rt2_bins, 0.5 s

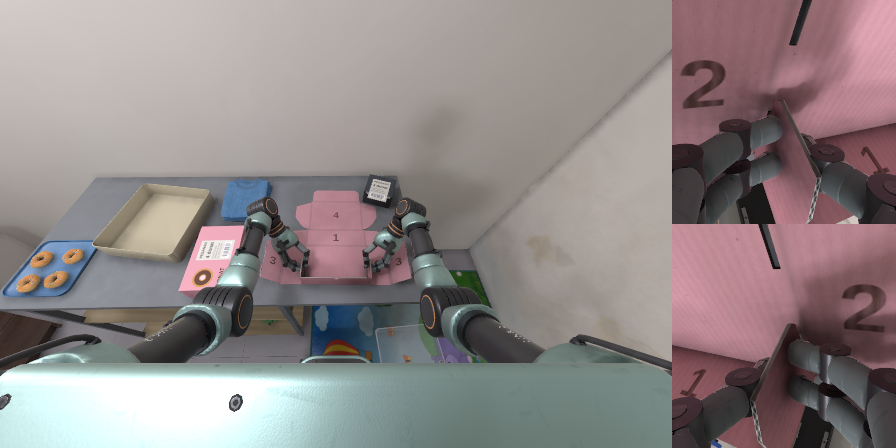R 453 -110 39, -42 47 -78, -22 -88 -41, 2, tips 0 -9 146, 12 10 146, -12 9 145. L 454 125 37, -42 -46 -78, 22 -89 41, 2, tips 0 10 146, 12 -9 147, -12 -8 145. Base. Head 0 55. Camera 125 14 760, 57 -1 -82, 0 -100 1

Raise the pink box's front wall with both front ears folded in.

0 117 128 140 128 107 127 210 128 116 129 128 139 128 128 139 128 117 128 140 128 107 127 209 128 139 128 128 117 128 128 116 129 128 128 128 128 128
